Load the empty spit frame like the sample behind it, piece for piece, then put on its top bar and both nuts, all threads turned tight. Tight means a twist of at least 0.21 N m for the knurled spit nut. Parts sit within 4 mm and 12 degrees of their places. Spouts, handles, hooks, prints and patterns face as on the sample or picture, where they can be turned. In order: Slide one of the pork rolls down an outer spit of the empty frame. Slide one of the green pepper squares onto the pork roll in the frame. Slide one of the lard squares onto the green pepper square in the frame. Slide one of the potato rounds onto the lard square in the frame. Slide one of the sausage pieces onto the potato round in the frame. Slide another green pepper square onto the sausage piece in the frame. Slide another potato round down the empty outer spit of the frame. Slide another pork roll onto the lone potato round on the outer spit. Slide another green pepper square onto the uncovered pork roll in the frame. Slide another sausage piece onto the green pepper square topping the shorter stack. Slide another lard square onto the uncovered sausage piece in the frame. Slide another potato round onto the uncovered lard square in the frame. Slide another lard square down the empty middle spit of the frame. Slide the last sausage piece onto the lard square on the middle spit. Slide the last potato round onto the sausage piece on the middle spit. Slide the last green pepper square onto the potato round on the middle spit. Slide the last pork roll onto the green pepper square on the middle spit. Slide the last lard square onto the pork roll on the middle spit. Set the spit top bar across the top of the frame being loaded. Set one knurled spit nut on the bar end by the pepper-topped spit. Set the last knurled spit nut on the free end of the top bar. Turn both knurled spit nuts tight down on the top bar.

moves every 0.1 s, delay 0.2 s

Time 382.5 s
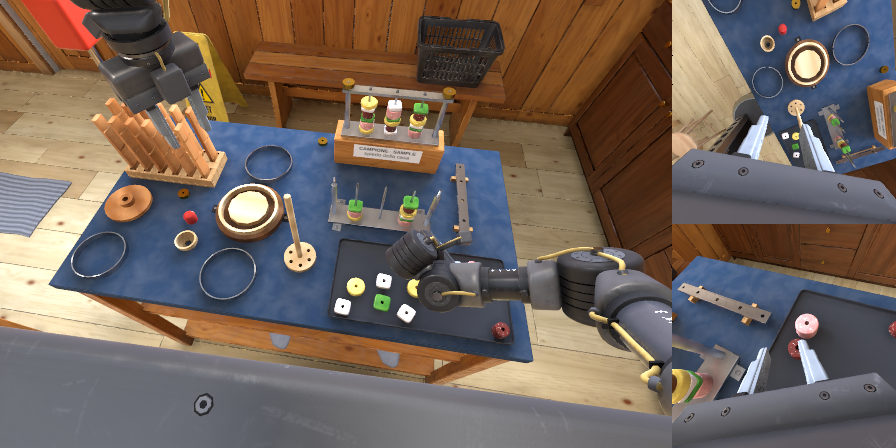C558 R573677334565571528539500408040e600615290 L443589346500600500572500569044e393499315 E507558

hold
R499501500
hold
hold
hold
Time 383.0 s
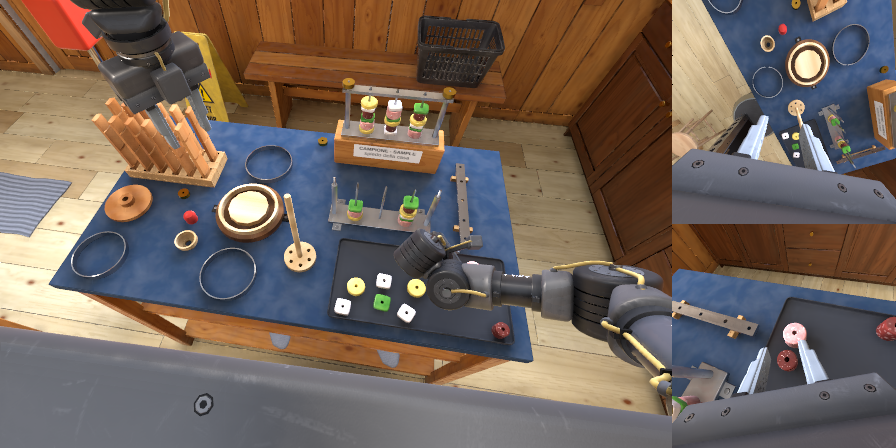C558 R576677333566571525535500406040e602617287 L443589346500600500572500569044e393499315 E507558

R500511501
R499521501
R499524500
R500519500500500500488
R500511500
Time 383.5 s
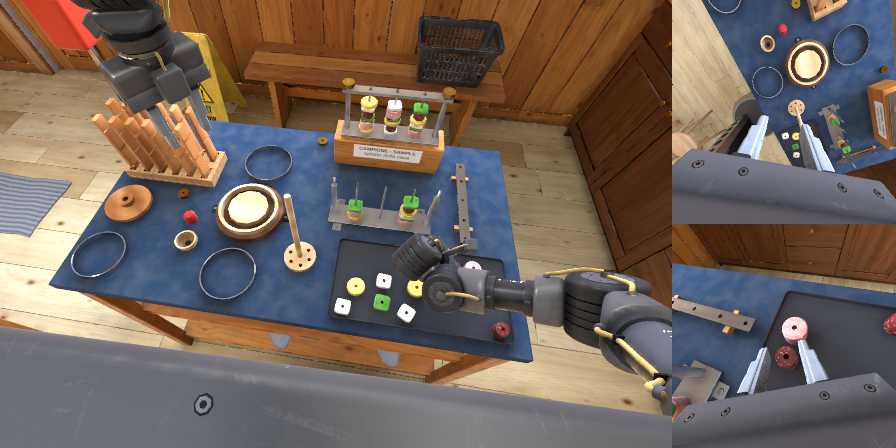C558 R576684333566571525535500406040e599621285 L443589346500600500572500569044e393499315 E507558

hold
R500501500500499500494
hold
hold
R500500499500500501507
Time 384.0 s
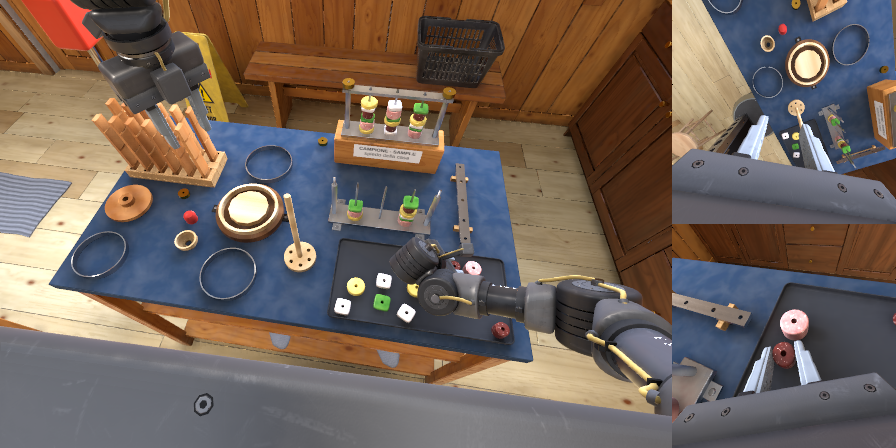C558 R576687333566570525536500407029e598622283 L443589346500600500572500569044e393499315 E507558

R500491499
R498479501500499500500
R486469509500493500500
R472466516500486500500
R461467521500480500500e492483523
R456471524500477500500e487486521
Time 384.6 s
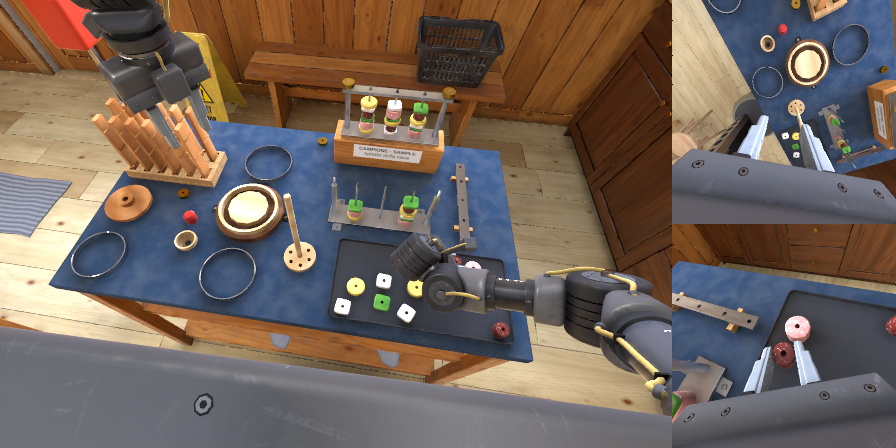C558 R570676337563571532545500411029e600616289 L443589346500600500572500569044e393499315 E507558

R453474526500475500500e486490517
R452474526500475500500e486493514
R454474525500475500500e486495510
R453473525500475500500
R452474525500475500500
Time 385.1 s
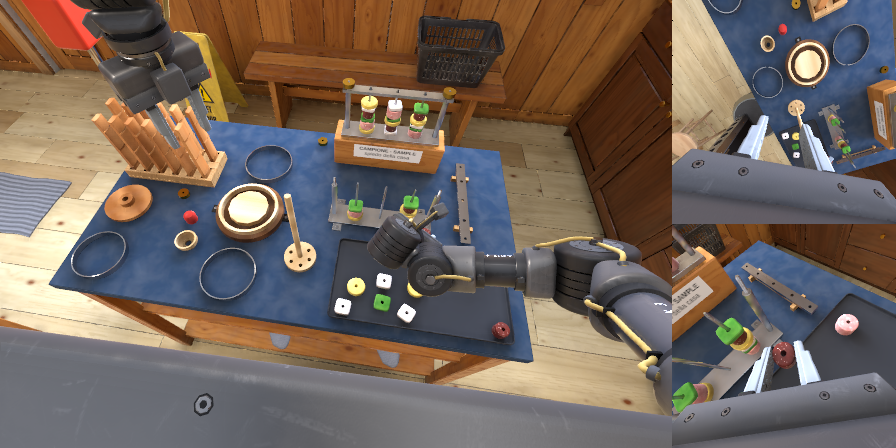C558 R549662348546571553575500434029e593611298 L443589346500600500572500569044e393499315 E507558

R452474525501475501500
R454475527501476501500
R456477530501478500500
R464486534501485500500
R474494536501492501500
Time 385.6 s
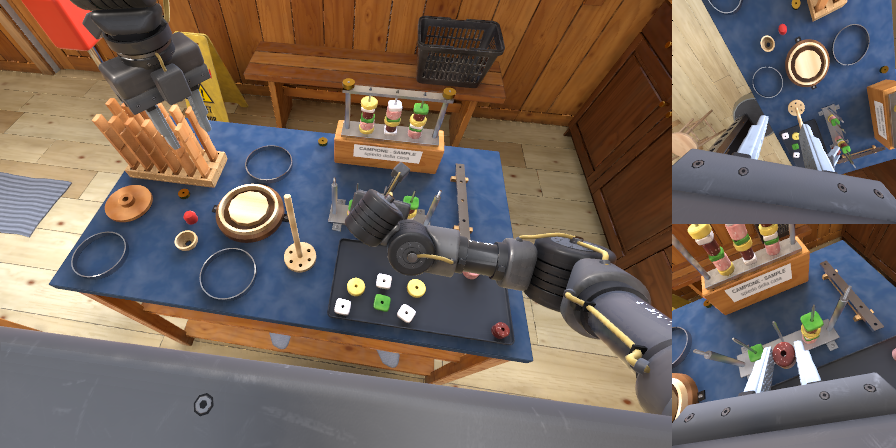C558 R524649362519571568596500473029e582617296 L443589346500600500572500569044e393499315 E507558

R484498529500496501500
R492499519500499500500
R498501509
R500502503
hold
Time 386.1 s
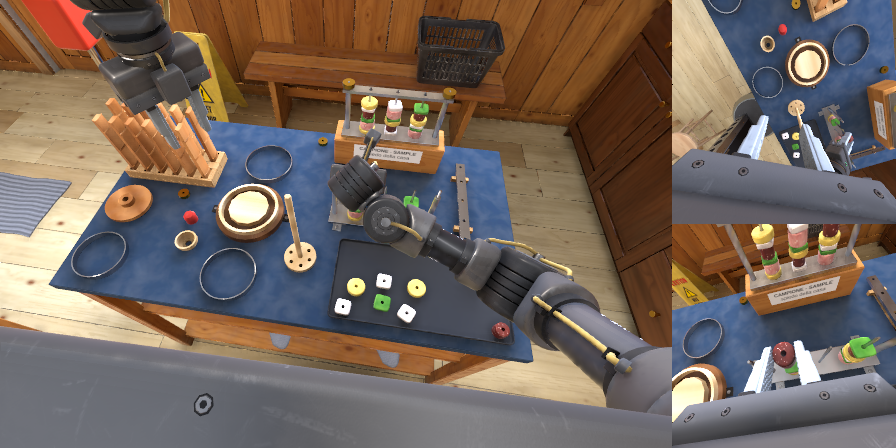C558 R514647377512571570599500484029e570620295 L443589346500600500572500569044e394499315 E507558

hold
hold
R501504500
R501508500
R501510500
